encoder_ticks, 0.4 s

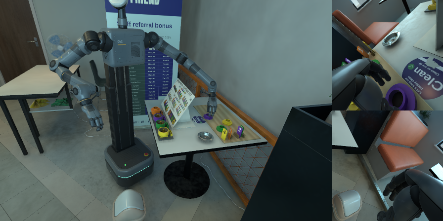R joints -37 47 -3 129 26 -46 18, 374 -369 914, -1 -2 -100, 100 9 -1, 34, tips 17 22 123, 26 72 125, 6 72 124, -13 40 67. L joints 29 57 -46 47 120 -44 -74, 545 494 807, 0 -1 -100, -80 60 0, 59, tips 17 -9 124, 27 -85 125, 6 -85 124, -13 -40 67. Torso joints 791. Base. Camera 1244 -603 1484, -66 58 -48, 64 77 5
1627,2582,2019,3512,2347,1520,2255,34,17,22,123,26,72,125,6,72,124,-13,40,67,2382,2700,1526,2587,3409,1547,1204,59,17,-9,124,27,-85,125,6,-85,124,-13,-40,67,791,0,0,2048

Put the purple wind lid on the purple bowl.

1627,2582,2019,3511,2348,1521,2255,35,17,21,123,26,73,125,6,72,124,-13,40,67,2380,2661,1549,2525,3409,1542,1158,51,17,-14,124,27,-80,125,6,-80,124,-13,-40,66,791,0,0,2048
